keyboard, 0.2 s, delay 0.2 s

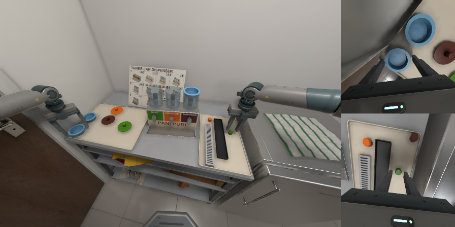R 374 531 448, 0 100 0, 98 0 -20, 41. L -583 546 457, 0 100 0, 81 0 59, 102. Base. Head 2 42. Camera 581, 0 67 74, 100 0 0

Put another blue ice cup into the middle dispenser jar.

L> d1 r4 x16
